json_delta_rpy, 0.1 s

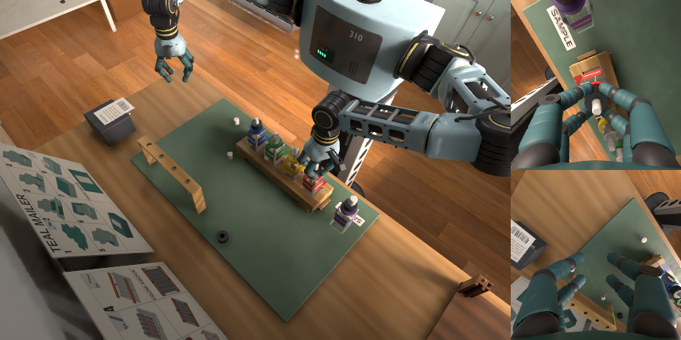R 407 -364 1025, 0 0 -100, -73 68 0, 30, tips 19 -23 131, 19 23 131, -19 23 131, -19 -23 131. L 326 128 944, 0 0 -100, 93 -38 0, 6, tips 19 12 130, 19 -11 130, -19 -9 130, -19 12 130. Base. Camera 793 360 1659, -40 -40 -83, -71 70 1

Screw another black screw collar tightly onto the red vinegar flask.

{"left": {"rotation": {"roll": 0.0, "pitch": 0.0, "yaw": -11.6}, "grip": 0.00, "thumb": {"thumb_x": 0.0, "thumb_y": -1.1, "thumb_z": -0.6}, "index": {"index_x": 0.0, "index_y": 2.1, "index_z": -1.0}, "middle": {"middle_x": 0.0, "middle_y": 1.7, "middle_z": -1.1}, "ring": {"ring_x": 0.0, "ring_y": -1.6, "ring_z": -1.1}}}
